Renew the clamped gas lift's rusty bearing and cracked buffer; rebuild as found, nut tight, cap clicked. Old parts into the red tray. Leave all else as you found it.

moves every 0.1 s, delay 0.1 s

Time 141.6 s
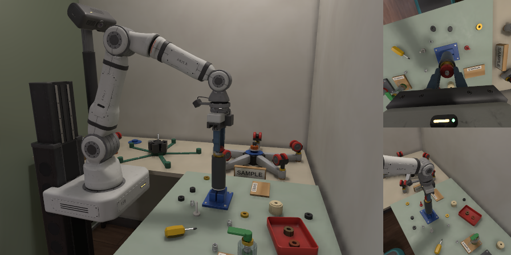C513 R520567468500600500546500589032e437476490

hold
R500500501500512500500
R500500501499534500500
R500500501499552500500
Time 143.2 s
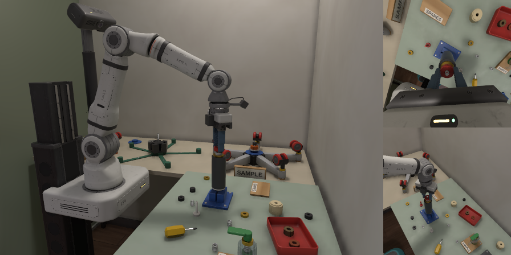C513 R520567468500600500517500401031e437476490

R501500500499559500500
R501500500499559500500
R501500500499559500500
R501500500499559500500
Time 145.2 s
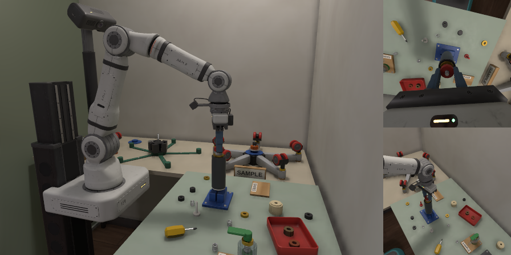C513 R520567468501600500504500600031e437476490

hold
hold
hold
R500499500500496500500
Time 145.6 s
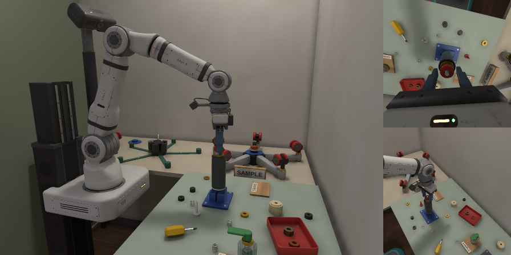C513 R521567468500600500504500600045e437476490

R500499500500477500500
R500500500500456500500
R499500500500444500500
R499500500500441500500
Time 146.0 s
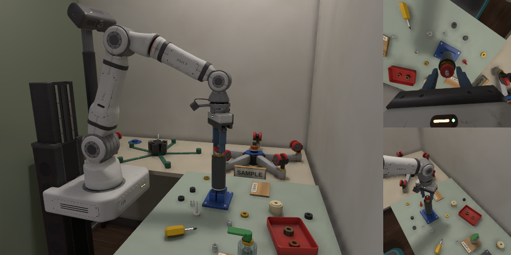C513 R521567468500600500464500593045e437476490

R500499500500440500500
R500500500500441501500
R500500500500441501500
R500500500501441500500
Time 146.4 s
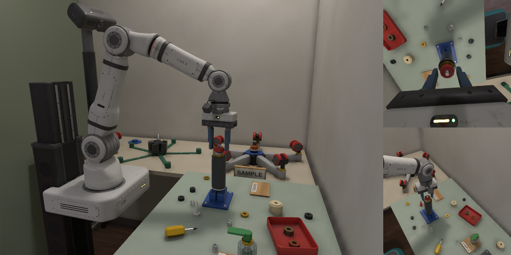C513 R520567468500600500407500536045e437476490

R500500500501441500500
R500500500501441500500
R500500501500441500500
R500499500500441500500
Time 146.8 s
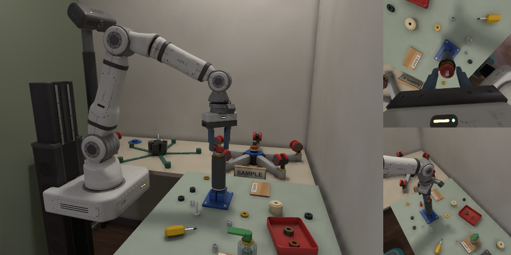C513 R520567468500600500411500455045e437476490

R500499500500441500500
R500500500501441501500
R500500500501440501500
R500500500500440500500
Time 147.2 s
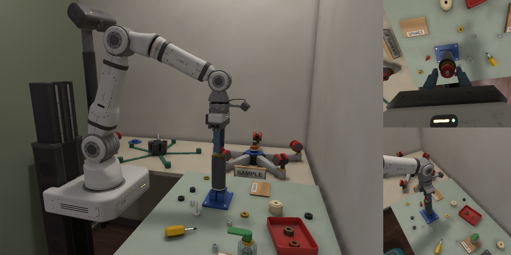C513 R520567468500600500473500404045e437476490

R500500500500441500500
R499500500500441500500
R500500500501441500500
R500500500501441500500
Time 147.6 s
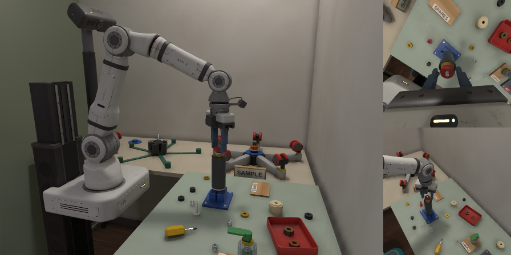C513 R520567468500600500554500416045e437476490

R500500500500441500500
R500500500500441500500
R500499500500441500500
R500499500501441500500
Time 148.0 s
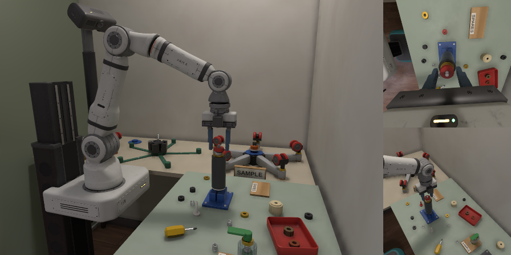C513 R520567468500600500599500483045e437476490

R500500500501441500500
R500500500500441500500
R500500500500441500500
R500500500500444500500
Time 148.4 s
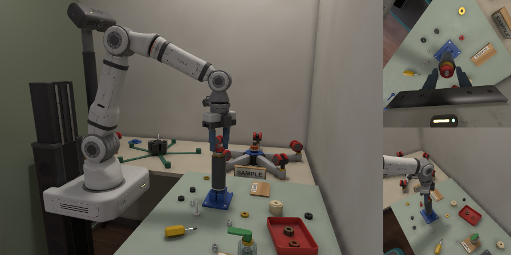C513 R521567468500600500579500562045e437476490

R499500500501464500500
R499500500500485500500
hold
R500500500500500500460
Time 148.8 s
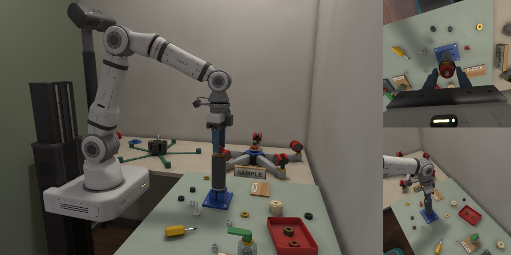C513 R520567468500600500545500589045e437476490

R500500500500501500460
R500499500500501500460
hold
R500500500500500500463
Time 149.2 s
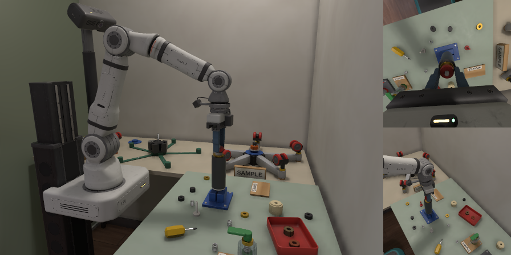C513 R520567468500600500546500589034e437476490

hold
R501500500500504500500
R501500500500523500500
R501500500500544500500
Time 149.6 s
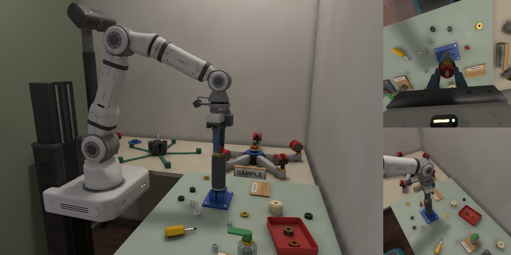C513 R520567468500600500550500587032e437476490

R500500500500557500500
R500500500499560500500
R500500500499560500500
R500500500499559500500
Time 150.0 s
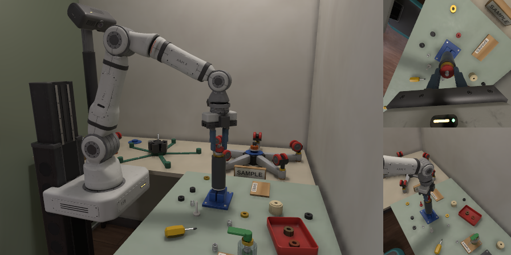C513 R520567468500600500597500526032e437476490

R500500500499559500500
R500500500499559500500
R500500500500559500500
R500500500500559500500
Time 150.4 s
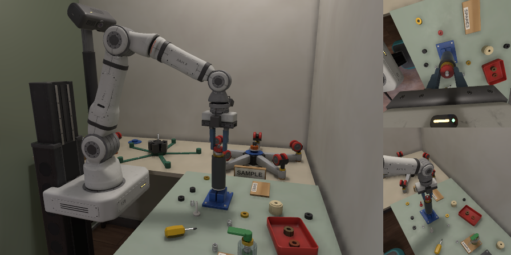C513 R520567468500600500584500446032e437476490

R500500500499559500500
R500500500499559500500
R500500500499560500500
R500500500499560500500
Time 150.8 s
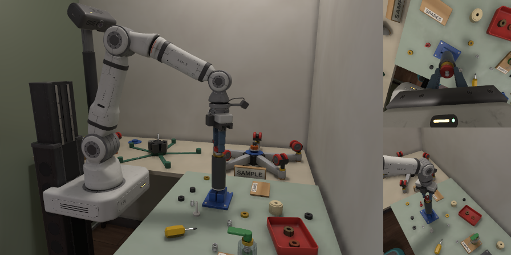C513 R520567468500600500517500401032e437476490

R500500500499559500500
R500500500499559500500
R500500501499559500500
R500500501499559500500
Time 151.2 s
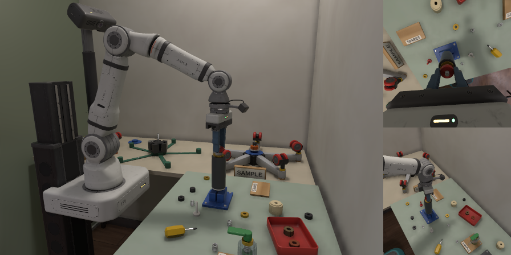C513 R520567468500600501438501422032e438476489

R500500501499559500500
R500500501499559501500
R500500501499559501500
R500500501499559501500
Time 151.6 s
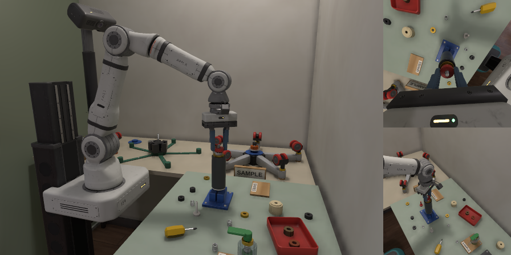C513 R520568468501600500400501493032e437476490

R500500501499559501500
R500500501500560500500
R500500501500560500500
R500500501500559500500
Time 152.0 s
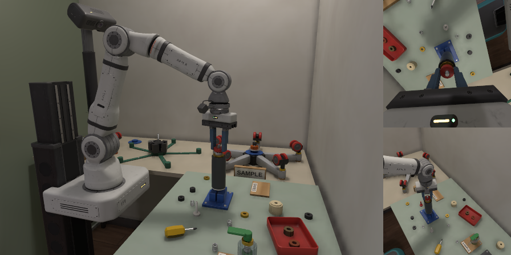C513 R520568468500600500428500570032e437476490

R500500501500559500500
R500500501500555500500
R500500501500536500500
R501500500500515500500
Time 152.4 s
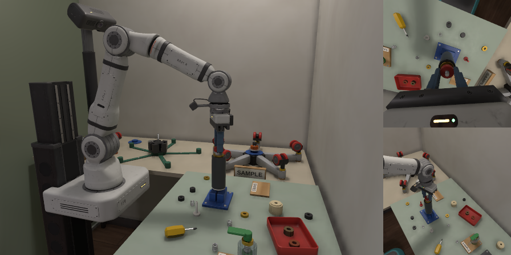C513 R520568468500600500499500600032e437476490

hold
hold
R501500500500499500513
hold
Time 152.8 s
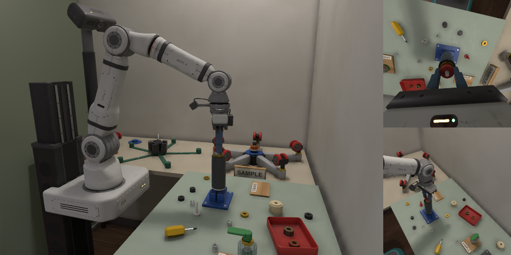C513 R520568468500600500505500600032e437476490

hold
hold
R499499500499496500500
R499500500500477500500
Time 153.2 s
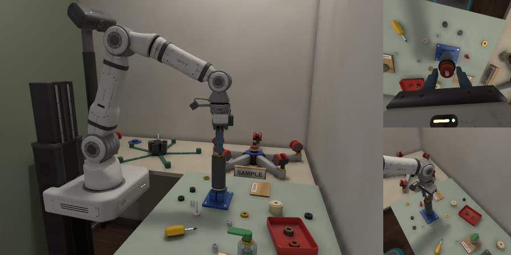C513 R521568468500600500504500600045e438476490

R500500501500456500500
R500500500501444500500
R500500500500441500500
R500500499500441500500
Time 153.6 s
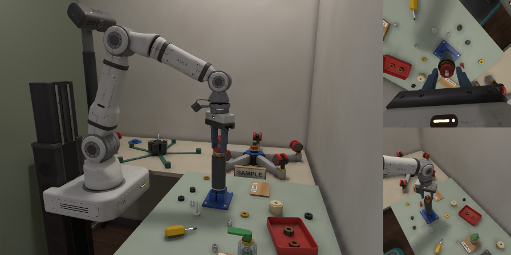C513 R520568468500600500446500584045e437476490

R500500500500441500500
R500499500501441501500
R499499500501441501500
R500500500501441500500
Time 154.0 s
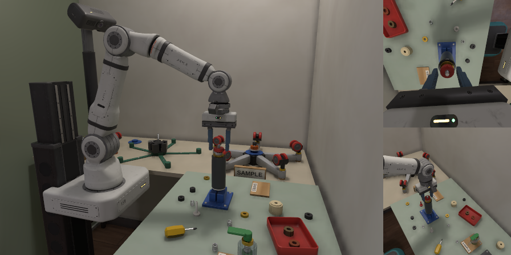C513 R520567468500600500401500516045e437476490

R500500500500441500500
R500500500500440500500
R500500500501440500500
R500500500501441500500
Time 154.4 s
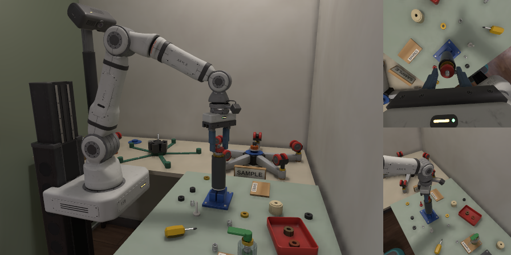C513 R520568468500600500422500437045e437476490

R500500500500441500500
R500500501500441500500
R500499500500441500500
R500499500500441500500
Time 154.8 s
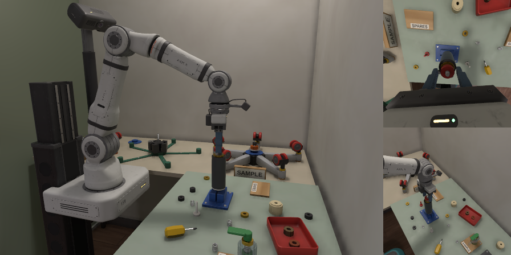C513 R520568468500600500494500400045e437476490

R500500500500441500500
R499500500501441501500
R500500500501441501500
R500500500500441500500
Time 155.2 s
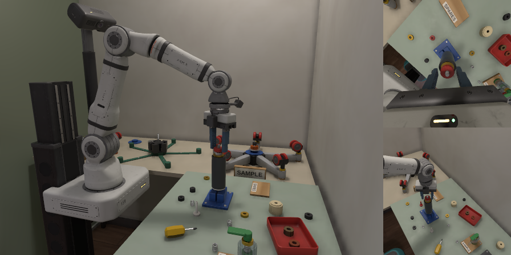C513 R520568468500600500570500429045e437476490

R500500500500441500500
R499499500500441500500
R500500500501441500500
R500500500501441500500
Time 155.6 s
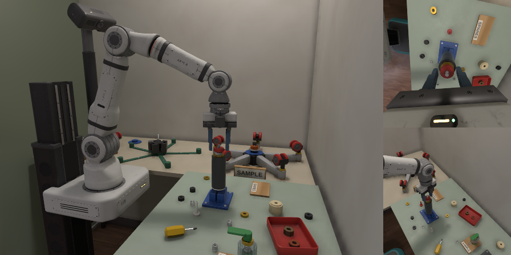C513 R520568468500600500600500504045e438476490

R500500500501441500500
R500500500500440500500
R500500500500444500500
R500499500500464500500
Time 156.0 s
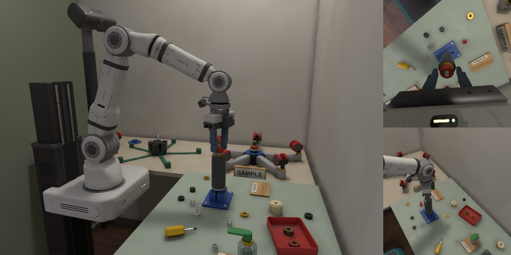C513 R520568468500600500564500577045e438476490

hold
R500500500500498500500
R500500500500500500460
R500500500500500500460
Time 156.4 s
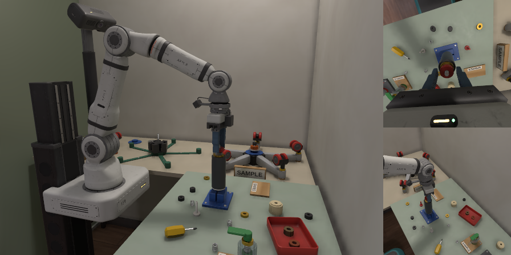C513 R520568468500600500546500589045e438476490

R500500500500500500460
R500500500500500500465
R500500501500504500500
R500500501500523500500
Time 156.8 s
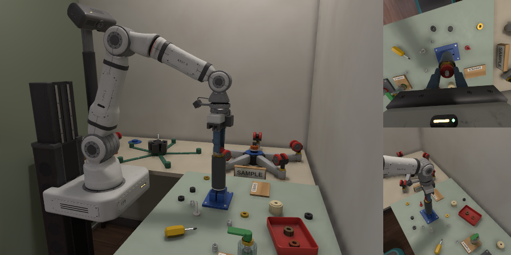C513 R520568468500600500546500589033e438476490

R500500501500545500500
R500500501500557499500
R500500501500560499500
R500500501499560500500
